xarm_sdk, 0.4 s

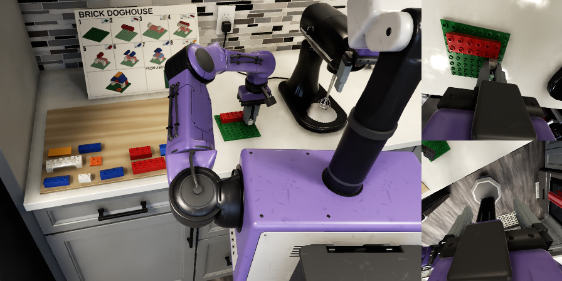R 361 -149 326, 0 0 -100, 0 -100 0, 94. L 575 53 36, -1 0 -100, 22 -98 0, 14. Base. Camera -325 270 795, 72 -7 -69, -4 -100 7
right.set_servo_cartesian([361.0, -149.1, 326.2, 180.0, 0.0, 0.0])
right.set_gripper_position(850)
left.set_servo_cartesian([574.8, 52.8, 35.8, -179.8, 0.6, 12.7])
left.set_gripper_position(131)
base.move(0.0, 0.0, 0.0)

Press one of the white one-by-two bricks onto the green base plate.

right.set_servo_cartesian([360.7, -149.2, 326.2, 180.0, 0.0, 0.0])
left.set_servo_cartesian([574.7, 52.5, 28.5, -179.8, 0.6, 12.6])
left.set_gripper_position(0)
